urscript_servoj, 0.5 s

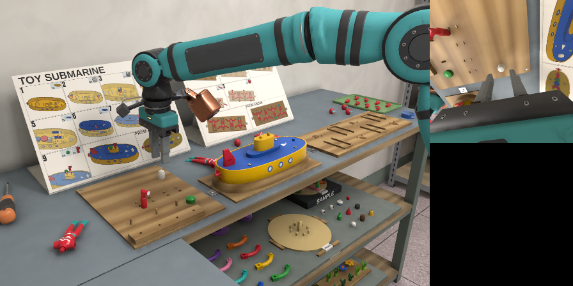R joints -5 20 83 0 76 113, 856 72 61, 0 0 -100, 95 -31 0, 35. Base. Camera 255 755 460, 50 -78 -38, -84 -54 -1
servoj([-0.0900, 0.3566, 1.4527, 0.0010, 1.3242, 1.9741])
rq_move(174)
set_base([0.000, 0.000, 0.0000])

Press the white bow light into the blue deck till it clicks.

servoj([-0.0905, 0.3693, 1.5055, 0.0008, 1.2599, 1.9745])
rq_move(190)
set_base([0.000, 0.000, -0.0001])
